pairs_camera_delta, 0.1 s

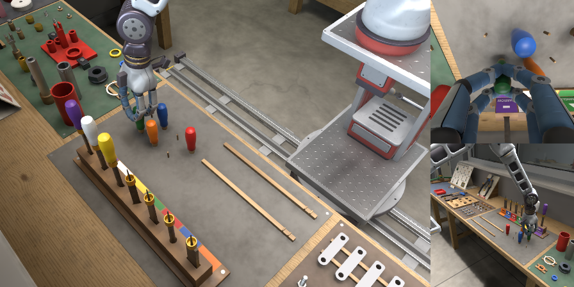R -195 -79 967, -13 71 69, 69 57 -45, 0, tips 19 -4 145, 18 6 146, -18 5 145, -18 -5 145. Camera 786, 0 -63 -78

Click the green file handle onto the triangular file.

position x=+1 y=-17 z=-30 rotation rx=-0.1 ry=-0.1 rz=+0.1 thumb thumb_x=-1 thumb_y=+19 thumb_z=-12 index index_x=+0 index_y=-28 index_z=-18 middle middle_x=+0 middle_y=-28 middle_z=-18 ring ring_x=+0 ring_y=+29 ring_z=-18
